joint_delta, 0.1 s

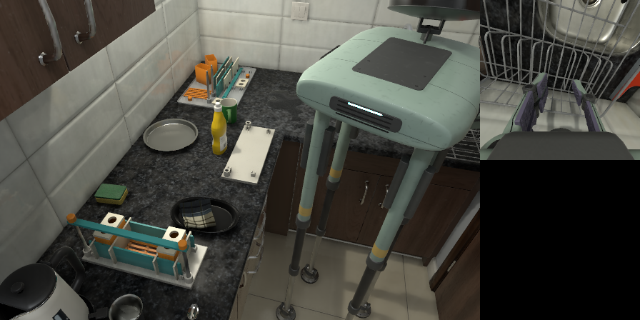R joints 73 105 -74 107 103 -100 -90, 678 -151 165, 7 -8 -99, 81 59 2, 45. Torso joints 612. Base. Camera -911 -192 907, 59 47 -65, 63 -78 0

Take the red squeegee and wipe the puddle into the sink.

R455498485456427534355500 B500500500
